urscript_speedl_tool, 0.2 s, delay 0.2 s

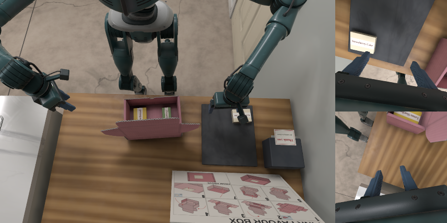R -358 700 273, 19 98 1, 55 -10 -83, 41. L 197 805 278, 0 100 -1, -100 0 -4, 96. Base. Camera 920, -2 95 32, 100 3 0

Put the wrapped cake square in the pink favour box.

speedl(in_tool([0.000, 0.000, 0.000, 0.00, 0.00, 0.00]), a=5) # right
rq_move(160) # right
speedl(in_tool([-0.003, -0.127, 0.110, -0.01, 0.00, 0.00]), a=5) # left
rq_move(13) # left
set_base([0.000, 0.000, 0.00])
